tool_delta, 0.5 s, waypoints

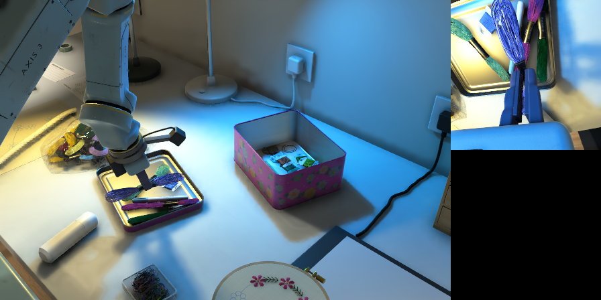R -165 604 748, 19 97 18, 46 7 -88, 5. Camera 684, -1 58 82, 100 2 0

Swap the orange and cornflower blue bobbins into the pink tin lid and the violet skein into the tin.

R554507485503503510502
